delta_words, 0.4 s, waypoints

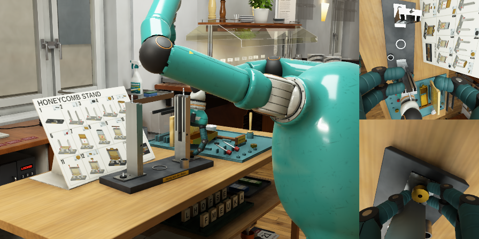R 41 426 1604, -14 98 -16, 96 9 -28, 22, tips 0 -20 146, 12 20 147, -12 19 147. L -71 115 1469, -19 95 25, -70 -31 65, 38, tips 0 28 129, 12 -27 131, -12 -27 131. Base. Camera 480, 0 19 98, 100 0 0

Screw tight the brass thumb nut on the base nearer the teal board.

R left 1 up 1 tipaway 1 ccw 5 tipleft 1 close 19t500509497i500494498m500494498 L right 0 tipaway 0 close 1t500500500i500500500m500500500 B500500500
